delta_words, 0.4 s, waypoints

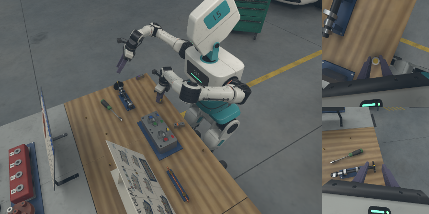R -321 834 1131, -56 82 -9, -16 0 99, 50. L -58 992 990, -21 97 14, 53 0 85, 30. Base. Camera 1025, -4 73 68, 100 5 0

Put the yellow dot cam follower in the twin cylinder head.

R right 0 tipaway 0 L right 2 up 54 near 33 cw 4 close 30 B500500500
